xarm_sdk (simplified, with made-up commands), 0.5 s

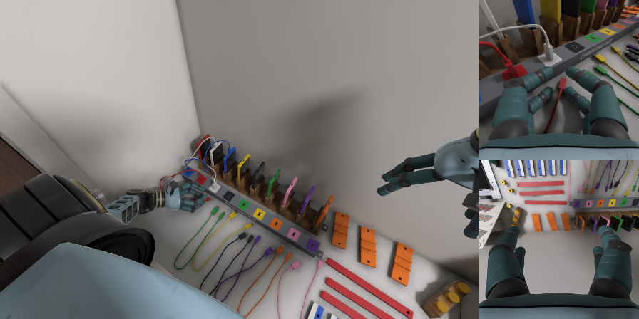R 453 -109 427, 0 0 -100, 0 100 0, 112, tips 19 -66 131, 19 66 131, -19 66 131, -19 -66 131. L 385 407 27, 74 -56 -37, -60 -80 0, 17, tips 19 17 131, 19 -17 131, -19 -17 131, -19 17 132. Base. Camera 115 45 772, 52 36 -78, 57 -82 0
right.set_servo_cartesian([452.6, -109.2, 427.1, -179.9, 0.0, 180.0])
right.set_gripper_position(850)
right.move_thumb(18.6, -65.9, 131.2)
right.move_index(18.6, 65.7, 131.2)
right.move_middle(-18.6, 65.7, 131.2)
right.move_ring(-18.6, -65.7, 131.2)
left.set_servo_cartesian([384.6, 407.4, 27.2, 179.8, -68.5, -37.0])
left.set_gripper_position(132)
left.move_thumb(18.6, 16.8, 131.2)
left.move_index(18.6, -16.8, 131.0)
left.move_middle(-18.6, -16.6, 131.1)
left.move_ring(-18.6, 16.9, 131.6)
base.move(0.0, 0.0, 0.0)

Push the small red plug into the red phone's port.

right.set_servo_cartesian([452.9, -109.3, 427.0, -179.9, 0.0, 180.0])
left.set_servo_cartesian([386.0, 405.1, 26.6, 180.1, -69.5, -38.6])
left.set_gripper_position(131)
left.move_index(18.6, -16.9, 131.0)
left.move_middle(-18.6, -17.6, 131.1)
left.move_ring(-18.6, 16.7, 131.1)
